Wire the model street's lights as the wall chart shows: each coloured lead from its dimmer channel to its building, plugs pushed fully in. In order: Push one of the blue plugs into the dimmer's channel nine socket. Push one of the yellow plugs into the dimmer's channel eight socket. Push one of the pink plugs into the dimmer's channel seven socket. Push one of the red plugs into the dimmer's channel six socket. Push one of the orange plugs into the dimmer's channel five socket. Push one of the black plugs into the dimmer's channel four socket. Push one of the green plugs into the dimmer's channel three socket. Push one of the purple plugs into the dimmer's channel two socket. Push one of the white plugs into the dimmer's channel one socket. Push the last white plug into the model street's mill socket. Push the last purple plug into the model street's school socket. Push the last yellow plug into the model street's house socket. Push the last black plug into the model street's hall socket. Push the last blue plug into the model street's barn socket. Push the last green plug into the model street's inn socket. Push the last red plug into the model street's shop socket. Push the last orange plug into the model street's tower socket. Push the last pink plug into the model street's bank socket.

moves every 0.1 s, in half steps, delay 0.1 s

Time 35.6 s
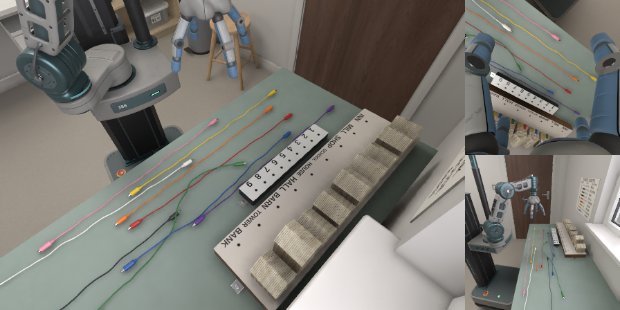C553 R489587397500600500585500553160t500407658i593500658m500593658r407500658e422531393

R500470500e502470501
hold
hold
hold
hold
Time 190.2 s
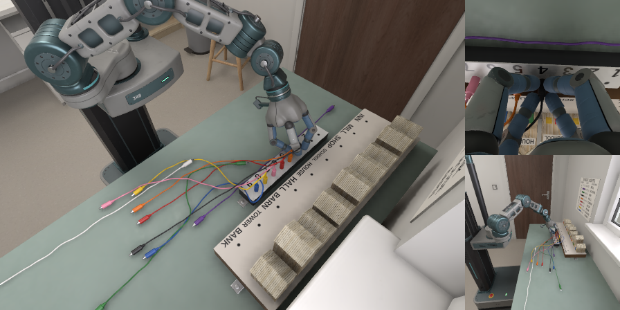C553 R543651373534587464594467507025t500478657i520500656m500522657r478500657e462557400

Rr499500501
Rm500499500
R500500500
R500498500
R500496500i501500501
R500494500
R500486500
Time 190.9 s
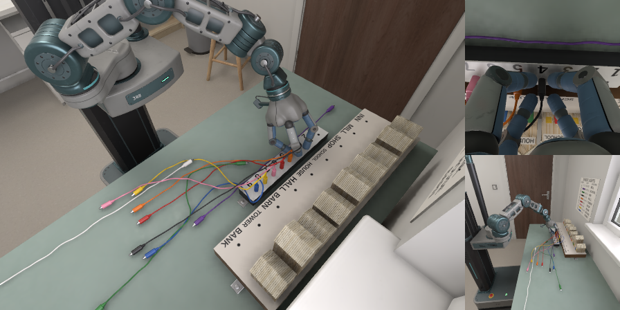C553 R543651373534587464594467507028t500477657i524500658m500524657r477500658e462556400

R499478501
R494472505
R488466511
R482454519
R475448523501502501500i498500499r501500499
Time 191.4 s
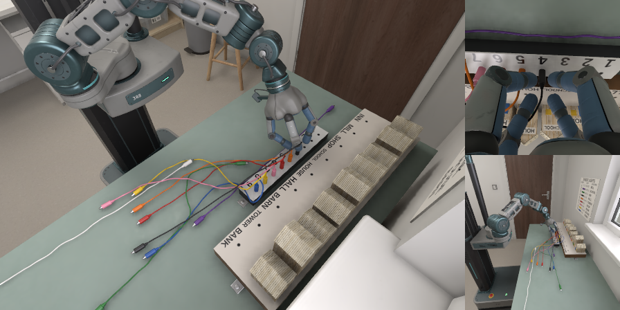C553 R542644375534587464594467507028t500477657i524500658m500524657r477500658e458551401

R477462523503512503500t500504499i492500497m500493498r507500497
R483480520505522506500t500502500i497500500m500497500r502500500
R485486522509528508500t500505498i492500497m500492497r508500497
R482484522509534508500t500499501i501500501m500501501r498500501
R479484521509536508500t500499501i503500501r498500501
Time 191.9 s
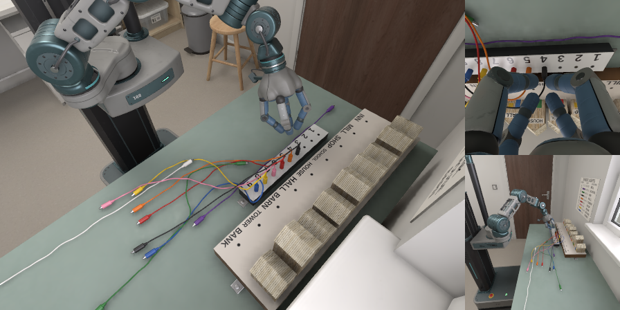C553 R536635381524590464595470490018t500481656i517500656m500518656r482500656e457547404

R479486519511536506500e508502506
R474490507512534505500e501508499
R469496498512534505500e500502492
R467500490512536505500e498500486
R467502487512534505500
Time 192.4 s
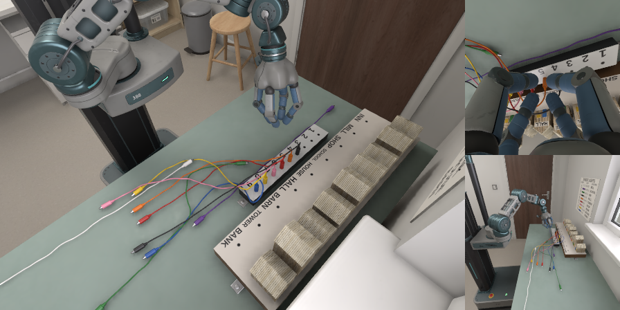C553 R528633383508594468587478456023t500479658i521500657m500520657r479500657e457547403

R465500485513534502500
R465500485514536501500
R467500487514534501500
R465500485514534501500
R465500485513534499500
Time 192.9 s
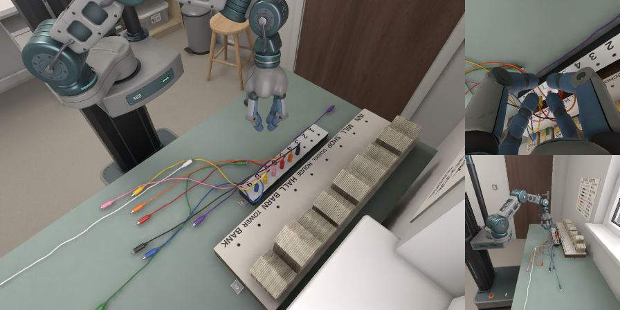C553 R519633380498598479568486428023t500479658i521500657m500520658r479500657e453547398

R465502485511534498500
R465502485513536496500
R465500485514536495500
R464500484514534495500e459504478
R463500485514534495500
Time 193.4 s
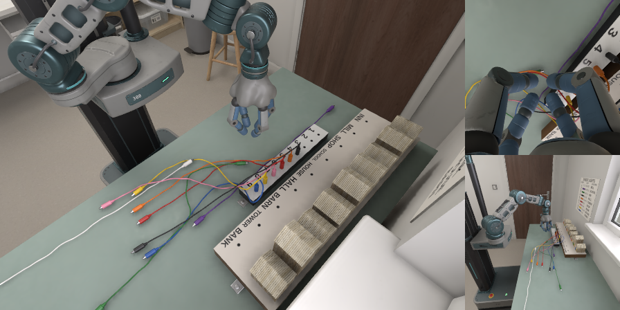C553 R509634376496600492540494409023t500479658i521500657m500520658r479500657e443547392

R464500487513534494500
R465502485512534492500
R465502485512534492500
R464500487512534492500
R464500487510536491500
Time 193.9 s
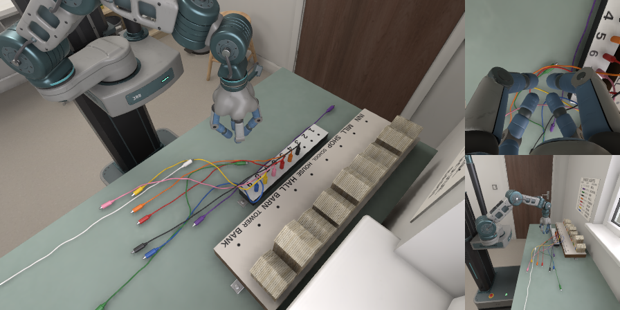C553 R500634373502600503509503400023t500479658i521500657m500520658r479500657e432544388

R463500485509536489500
R463500485508534491500
R464502487508534491500
R470506487508534488500e456492505
R475508490508534488500e461498508
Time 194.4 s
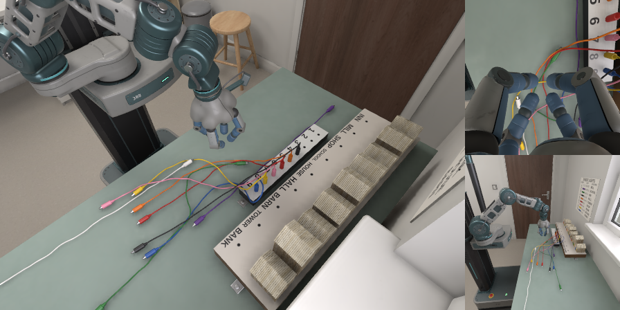C553 R490634369513599508476511403023t500479658i521500657m500520658r479500657e420541388

R488518495506534489500
R499528499503534489500
R506534497502534487500
R508534500502534487500e500498503
R507530502503528489500e503496497
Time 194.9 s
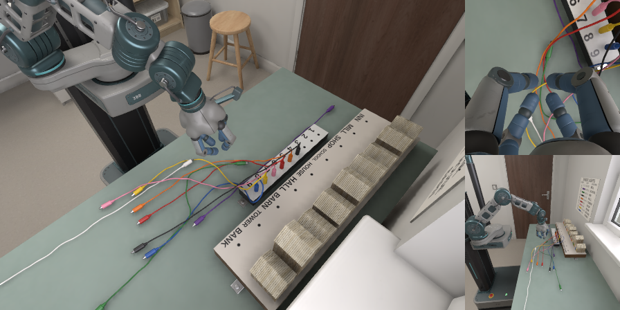C553 R489641368526596506448519416023t500479658i521500657m500520658r479500657e416541390

R507524499500522492500e504494499
R503516500499518493500e504498502
R504512502500512494500e501498501
R503508500500508497500e503498500
R501506499499506499500e503496500
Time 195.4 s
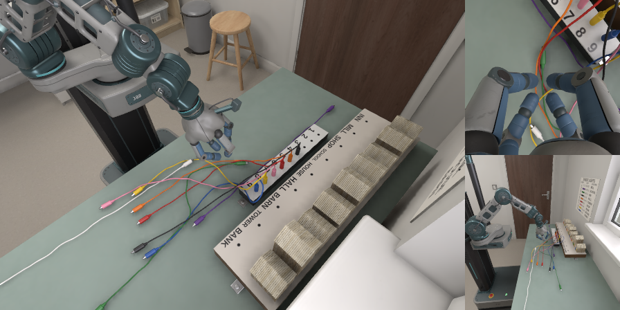C553 R491646368533594502436524427023t500479658i521500657m500520658r479500657e417540390

hold
hold
R500500500
hold
R501500499t500505500i495500500m500495500r504500500
R512502495
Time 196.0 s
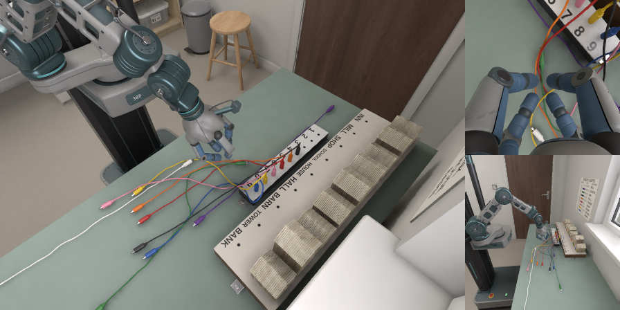C553 R491647368534594500435524428021t500480658i520500658m500520658r480500657e417540390

R525508489501502499500t500505500i495500500m500495500r505500500
R541514480t500505500i495500500m500495500r505500500
R551518476500504500500t500505500i495500500m500495500r505500500
R548524479t500505500i495500500m500495500r505500500
R539530484t500505500i495500500m500494500r505500500
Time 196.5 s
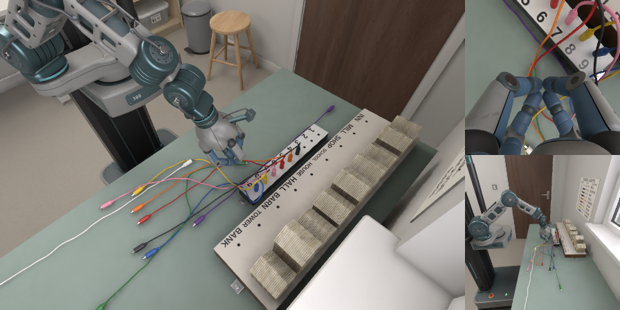C553 R501651363534594500433524430005t500488658i513500658m500512658r487500658e426546385

R525528491t500506500i494500500m500494500r505500500
R513526496t500506499i493500499m500494499r506500499
R507520499t500505498i494500497m500494497r505500498
R507514502t500507496i491500495m500490495r509500496
R511508509i491500495
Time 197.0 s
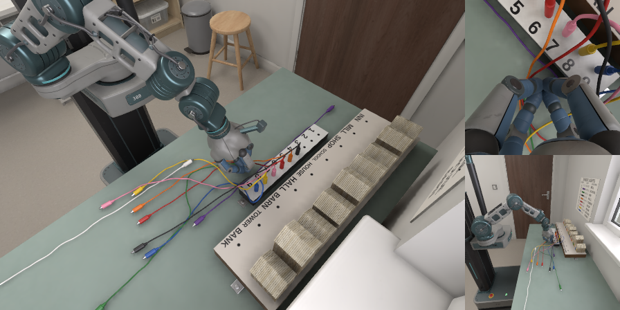C553 R506657362534594500433524430001t500490659i511500659m500510659r488500659e431551382

R517502517i491500496
R521500521t500510495i486500493m500485493r514500493e511508512
R521500521t500518490i474500484m500473484r526500484
R514502522t500526483i463500473m500463472r536500473
R509504522
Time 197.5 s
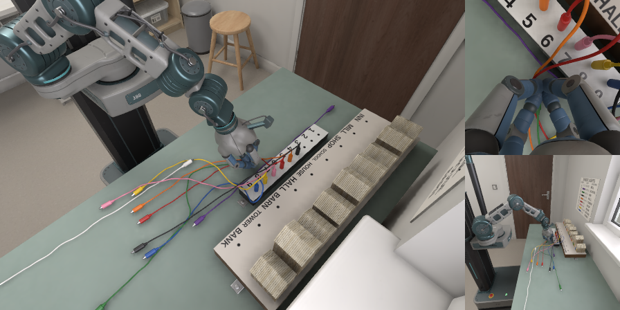C553 R511658367534594500433524430000t500492658i510500659m500509659r490500658e434552385

R504504523
R504502523
R505502520
R503504521
R494506524t500522486i467500477m500467476r532500477
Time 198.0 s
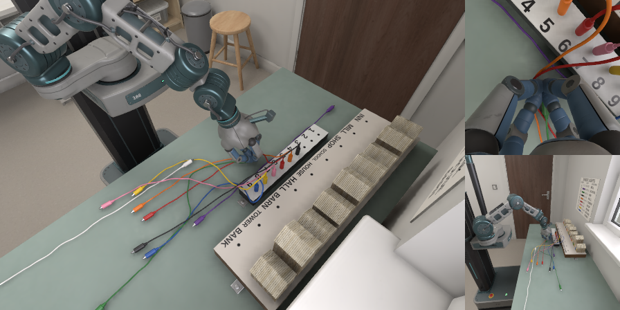C553 R512659373534594500433524430000t500492658i510500659m500508659r490500658e435552388

R489504523t500518489i473500482m500473482r526500483
R486504523t500519489i472500482m500472481r527500482
R483504523t500519488i472500481
R479502513t500520488i471500481m500471480r528500481
R473500506i470500479m500470479r529500480
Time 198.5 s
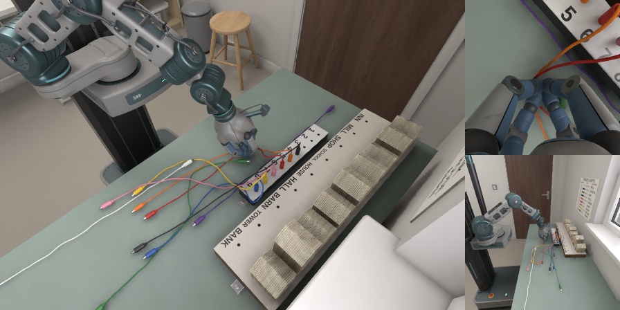C553 R508660379534594500433524430000t500492658i510500659m500509659r490500658e433550391

R470500503t500521487
R472498501i469500479m500469478r530500479e484482501
R483490499t500521486i469500478e490482498
R493478493t500522486i468500477m500468477r531500478
R491464487t500523485i466500476m500467475r533500476
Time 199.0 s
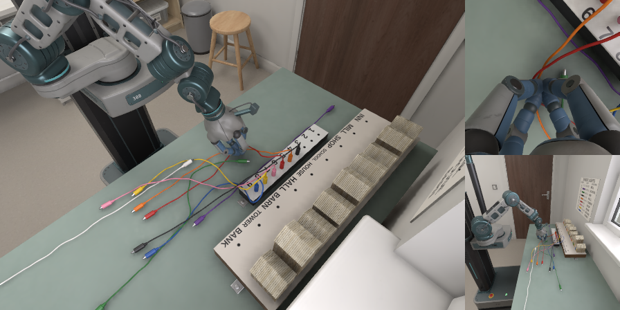C553 R502657379534594500433524430000t500492658i510500659m500508659r490500658e430546391

R483454478i467500476
R469460471t500515490i476500483m500477483r523500484
R462472467t500499497i495500494m500496494r505500494
R463482471t500489499i509500499m500511499r491500499
R474486477t500488500i510500500m500512500r490500500
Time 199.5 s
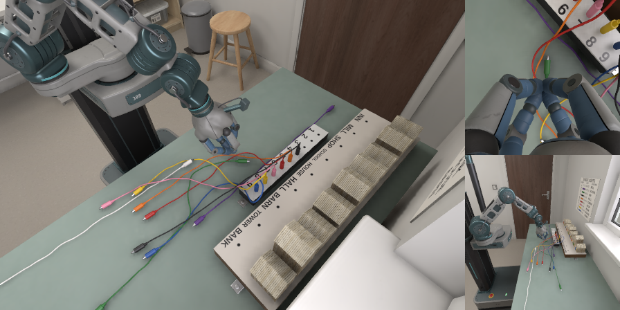C553 R494648371534594500433524430005t500488656i513500657m500512657r487500657e421539390

R481490485t500491501
R487494488m500505500
R492496494i502500500
hold
R500500500
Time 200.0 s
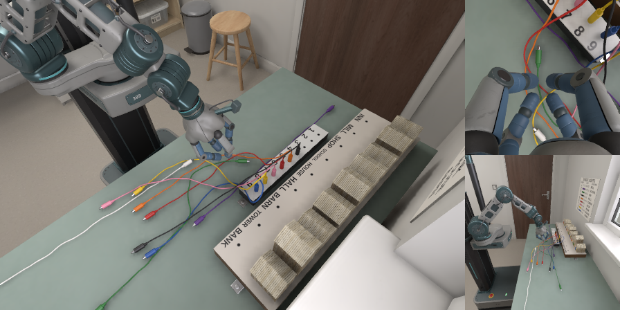C553 R491647369534594500433524430023t500479657i521500658m500521657r479500658e418538389

hold
hold
R515510502500502500500
R532520506500504500500
R546528507500504500500
R553532509500504500500e546538497
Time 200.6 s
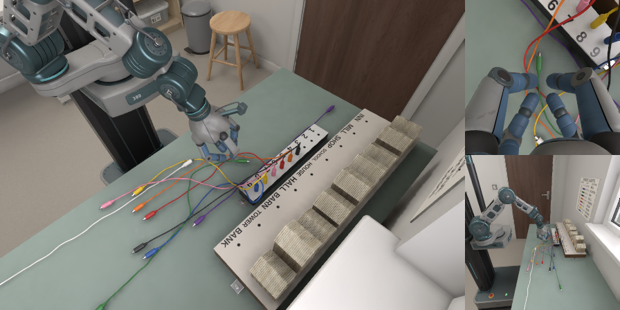C553 R497650370534594499432524431023t500479657i521500658m500521657r479500658e424541388

R546532507499504499500
R534526505499504499500
R521522503
R511518501
R504514502
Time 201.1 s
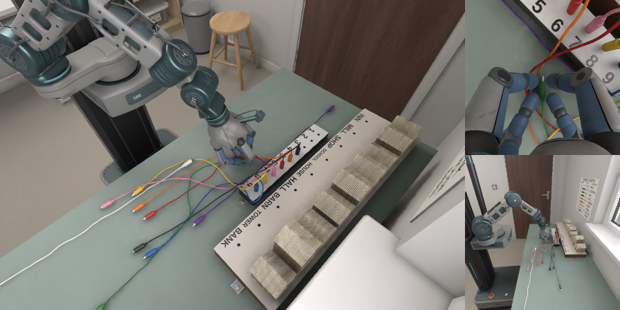C553 R505658371534594498430524433023t500479657i521500658m500521657r479500658e432548387

R500510500
R500506500
R500502500
hold
Rt500505500i495500500m500496500r506500500
hold
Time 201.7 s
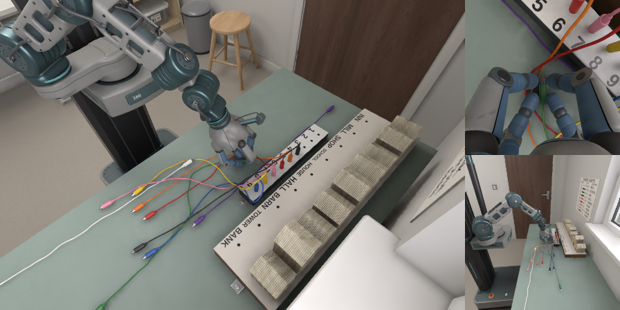C553 R506659371534594498430524433021t500480658i520500658m500520657r480500658e432549387

Rt500505500i494500500m500495500r506500500
Rt500505500i494500500m500495500r506500500
Rt500505500i494500500m500495500r506500500
Rt500505500i494500500m500495500r506500500
R500502500t500505500i494500500m500494500r507500499
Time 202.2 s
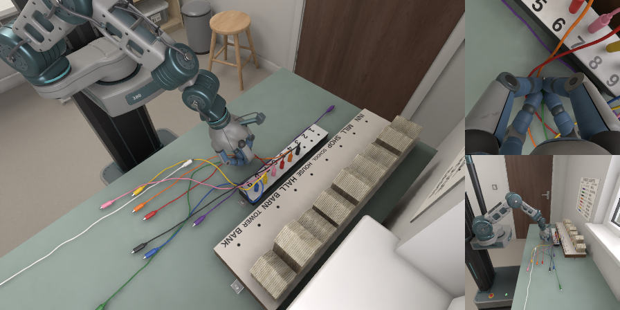C553 R505659371534594498430524433008t500488658i512500658m500515658r487500659e432549387

Rt500506499i494500499m500493499r507500498
Rt500506499m500492499
Rt500504498m500494497
Rt500507496i490500495m500490495r511500495
hold
